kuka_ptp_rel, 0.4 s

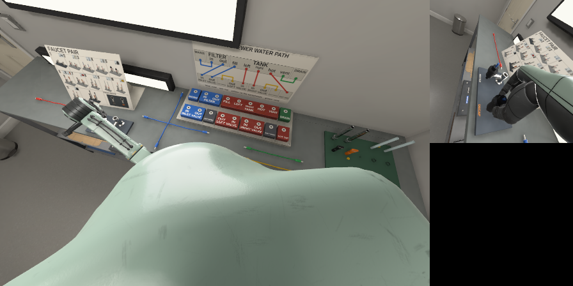R joints -35 32 91 -7 -86 8, 640 388 1003, 2 0 -100, 91 42 1, 16, tips 20 32 148, 20 81 150, 8 54 76, -13 52 68. Torso joints 684. Base. Camera 87 -19 1641, 38 -14 -91, -34 -94 0

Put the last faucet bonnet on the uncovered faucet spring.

PTP_REL {A1 0.06, A2 -0.18, A3 -0.04, A4 0.04, A5 0.20, A6 -0.02}
GRIP(0.7)
